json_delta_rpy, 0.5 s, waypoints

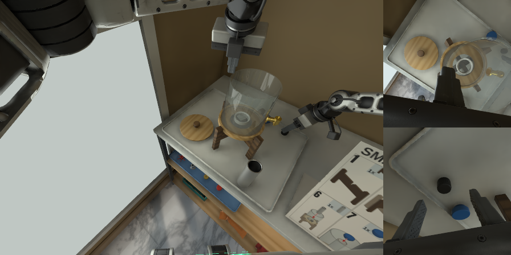R 502 -441 826, 31 15 -94, -43 90 0, 70. L 515 -138 1092, 29 -11 -95, -36 -93 0, 0. Base. Head -3 52. Camera 116 -4 1331, 62 -3 -78, -5 -100 0

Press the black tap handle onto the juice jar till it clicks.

{"right": {"position": {"x": -0.1, "y": -2.0, "z": -10.0}, "rotation": {"roll": 0.0, "pitch": 0.0, "yaw": -0.4}}, "left": {"position": {"x": -0.5, "y": -0.6, "z": 0.4}, "rotation": {"roll": 0.0, "pitch": -0.2, "yaw": 0.1}}, "base": {"forward": -0.1, "left": 0.0, "turn_left": 0.0}, "head": {"pan": 0.0, "tilt": -0.2}}
